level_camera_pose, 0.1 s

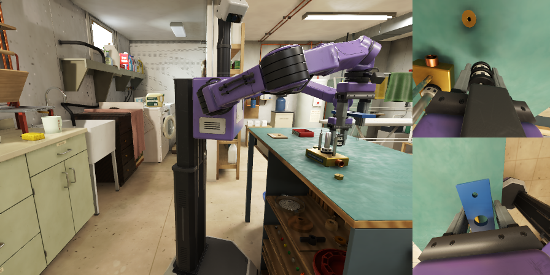R 461 99 665, 0 100 0, -99 0 -12, 58. L 639 248 995, 0 100 0, 99 0 12, 46. Base. Camera 307, 0 22 98, 100 0 0
R615525416500600500401500488058 L660562499500600500599500512046 B500500500

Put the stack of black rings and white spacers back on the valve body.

R615524416500600500401500488054 L660550499500600500599500512038
